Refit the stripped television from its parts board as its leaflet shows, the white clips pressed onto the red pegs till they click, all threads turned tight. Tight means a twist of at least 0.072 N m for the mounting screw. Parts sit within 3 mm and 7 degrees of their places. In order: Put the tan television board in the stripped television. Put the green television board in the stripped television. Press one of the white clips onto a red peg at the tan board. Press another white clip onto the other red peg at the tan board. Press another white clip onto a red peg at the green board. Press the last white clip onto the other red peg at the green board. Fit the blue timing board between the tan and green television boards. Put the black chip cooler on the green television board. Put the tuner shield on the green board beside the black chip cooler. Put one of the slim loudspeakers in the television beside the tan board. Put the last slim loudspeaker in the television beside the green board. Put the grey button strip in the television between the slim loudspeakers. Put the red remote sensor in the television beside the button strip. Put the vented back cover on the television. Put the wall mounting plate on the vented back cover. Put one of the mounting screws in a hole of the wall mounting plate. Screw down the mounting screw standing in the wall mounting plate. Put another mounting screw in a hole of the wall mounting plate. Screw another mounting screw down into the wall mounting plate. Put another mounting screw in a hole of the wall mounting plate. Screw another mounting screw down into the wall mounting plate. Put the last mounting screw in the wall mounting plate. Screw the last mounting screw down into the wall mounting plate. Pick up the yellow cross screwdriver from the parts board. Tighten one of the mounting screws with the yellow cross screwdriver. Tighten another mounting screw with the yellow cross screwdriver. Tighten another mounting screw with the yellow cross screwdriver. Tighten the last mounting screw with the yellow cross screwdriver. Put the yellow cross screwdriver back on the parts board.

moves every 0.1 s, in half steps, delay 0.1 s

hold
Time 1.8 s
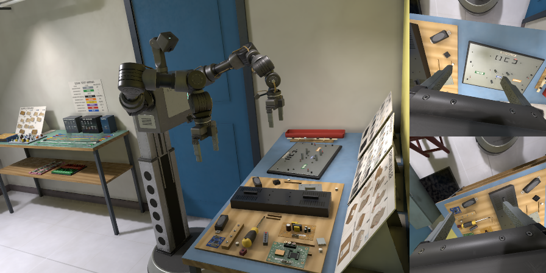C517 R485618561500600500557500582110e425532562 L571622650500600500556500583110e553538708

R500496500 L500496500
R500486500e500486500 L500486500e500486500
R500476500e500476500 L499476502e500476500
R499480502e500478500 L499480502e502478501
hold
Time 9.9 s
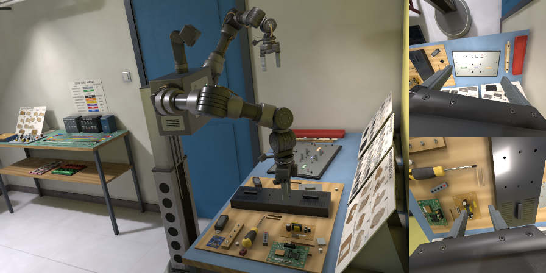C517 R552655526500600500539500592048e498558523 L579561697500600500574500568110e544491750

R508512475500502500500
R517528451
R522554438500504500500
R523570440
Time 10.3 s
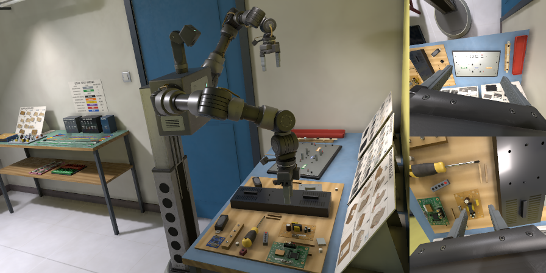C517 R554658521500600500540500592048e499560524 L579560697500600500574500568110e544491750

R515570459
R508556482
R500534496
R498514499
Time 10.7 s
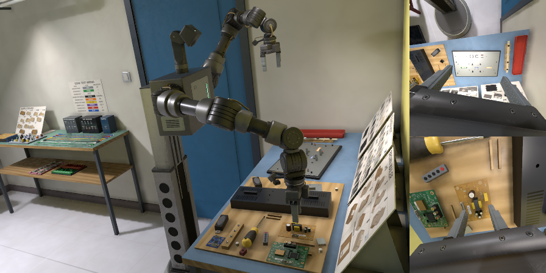C517 R557671512499600501541500591048e505571529 L580561696500600500574500568110e544491750

hold
hold
hold
hold
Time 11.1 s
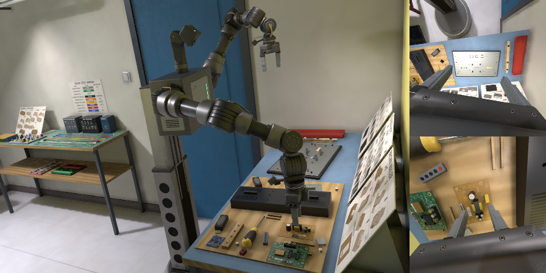C517 R557673512500600500541500591048e505573529 L579561697500600500574500568110e544491750

hold
hold
R498514499500500500488
R496530498500500500486
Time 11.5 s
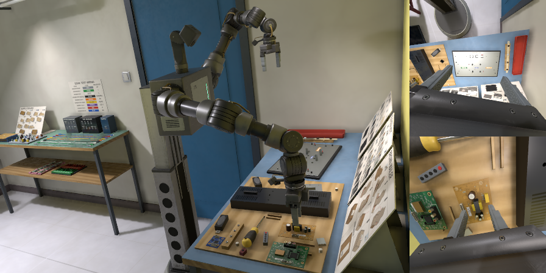C517 R557673512500600500541500591048e505573529 L579561697500600500574500568110e544491750

R498534499
R501526498
R500514500
hold
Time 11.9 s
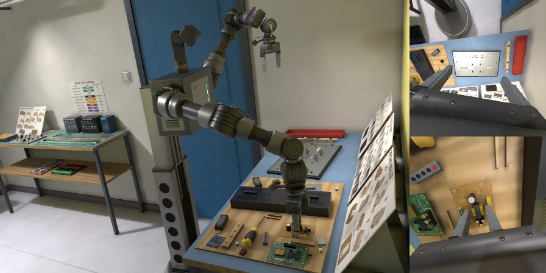C517 R557679512500600500541500591034e506577530 L579561697500600500574500568110e544491750

hold
R498500499500500500480
hold
hold
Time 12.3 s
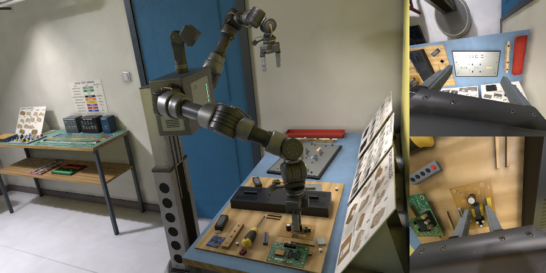C517 R556679512500600500541500591033e506578531 L579561697500600500574500568110e544491750

R500500500
hold
hold
R500480500
R500456500501498498500
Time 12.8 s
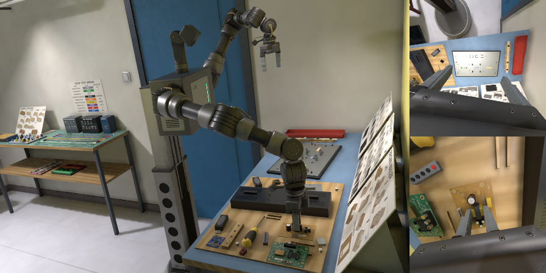C517 R556679512500600500541500591026e506578531 L579561697500600500574500568110e544491750

R502424501501486498500
R502406505500468500500
R503420508500444500500e491446492
R504452510500426500500e496468498
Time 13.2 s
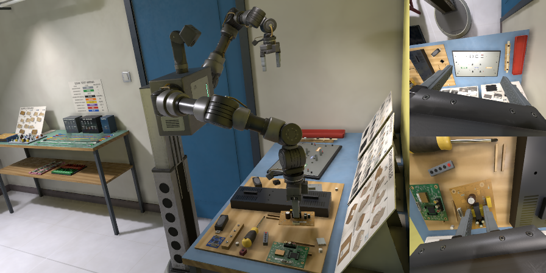C517 R557664512501600500526500597026e503568527 L579561696500600500574500568110e544491750

R507480509500420500500e502488501
R508492508499422502500e509494504
R506494507500436500500
R502496505500454500500
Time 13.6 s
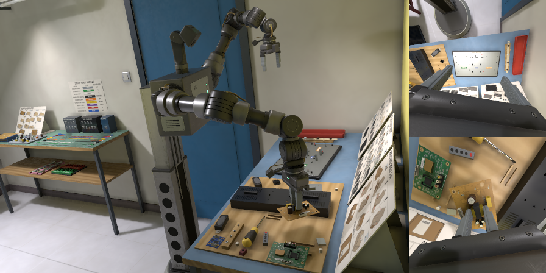C517 R558660514500600500471500596026e503564527 L579561696500600500574500568110e544491750

R500498504500474500500
hold
hold
hold
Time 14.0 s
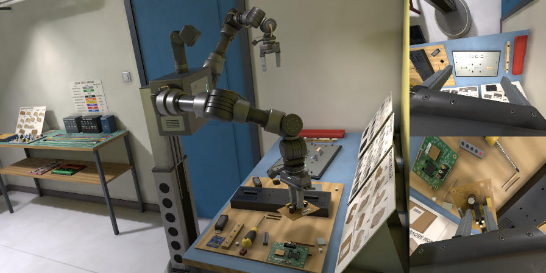C517 R558659515500600500456500590026e504563528 L579561697500600500574500568110e544491750

B500500502
B500500509
B500500519
B500500529
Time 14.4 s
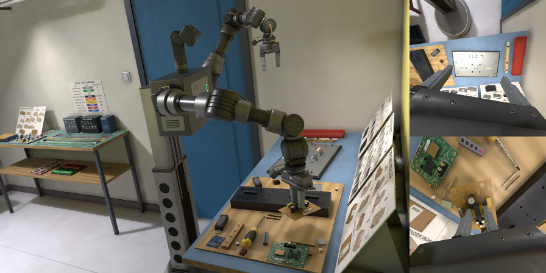C517 R561660516500600501455499589026e505563528 L579561698500600500573500569110e543491751

R503498503 B500500539
L499500506 B500500547
R503498503 B500500556
L498500504 B500500562
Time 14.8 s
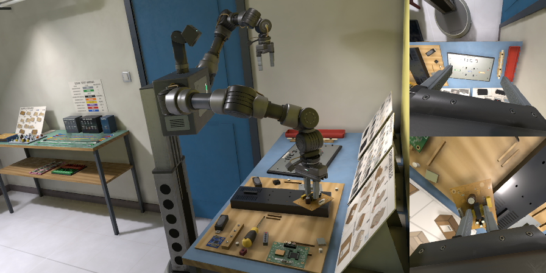C517 R579660530500600501445499583026e520563535 L574561713500600500564500577110e534491760

B500500569
R499498502 B500500574
B500500579
L498500504 B500500582
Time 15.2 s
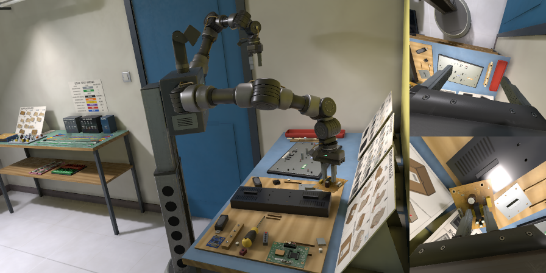C517 R604660559500600501429499570026e545563551 L563561737500600500547500588110e514491774

R499498502 B500500585
B500500583
B500500583
B500500581
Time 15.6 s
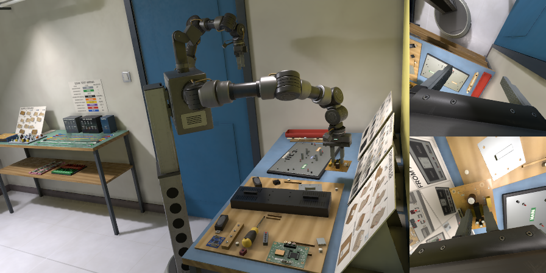C517 R626660600500600500414499551026e571563577 L543561763500600500524500597110e487491786

B500500579
B500500575
B500500570
B500500562
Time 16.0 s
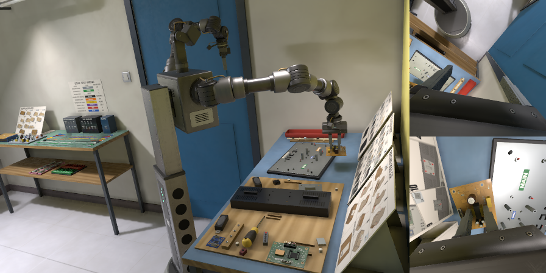C517 R637660636500600500406499533026e589563607 L522561779500600500504500600110e459491791

R499498497 B500500556
R500498496 L502498496 B500500547
B500500538
B500500528
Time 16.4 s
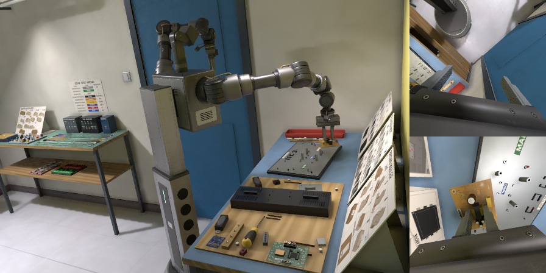C517 R640659669500600500401500515026e598563630 L501561789500600500486500599110e439491790

R502500496 B500500519
L501500498 B500500509
R500500496 L503500497
hold
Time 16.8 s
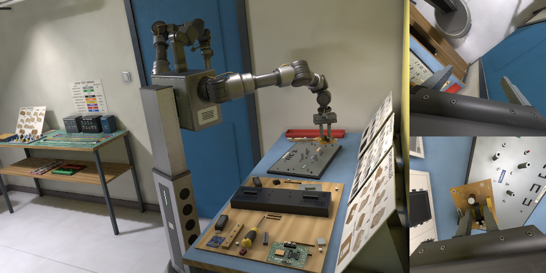C517 R640659678500600500401500511026e600563638 L496561791500600500482500598110e431491789

hold
hold
hold
R498498504500480500500e503506499
